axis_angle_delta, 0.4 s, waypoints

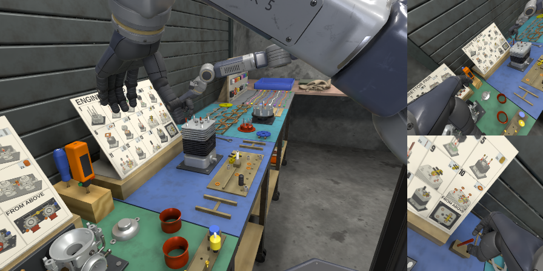R 751 -189 133, 0 0 -100, 100 0 0, 10, tips 15 29 125, 16 65 125, 7 43 75, -10 40 66, -21 39 60. L 461 438 356, -6 -17 -98, -94 34 0, 96, tips 15 23 117, 21 -117 118, 4 -117 119, -13 -117 115, -28 -115 94. Base. Camera 231 735 457, 39 -84 -37, -91 -41 -4

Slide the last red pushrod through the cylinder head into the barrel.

right position: -0.1 -0.1 -0.5; rotation: -0.78 -0.62 -0.13 0.1; gripper: 1.0; thumb: 0.0 0.0 0.0; index: 0.0 0.0 0.0; middle: 0.0 0.0 0.0; little: 0.0 0.0 0.0
left position: 0.0 0.0 0.0; thumb: 0.0 0.0 0.0; index: 0.0 0.0 0.0; middle: -0.1 -0.1 0.0; ring: 0.0 0.0 0.0; little: 0.0 -0.1 -0.1
base: 0.0 0.0 0.0
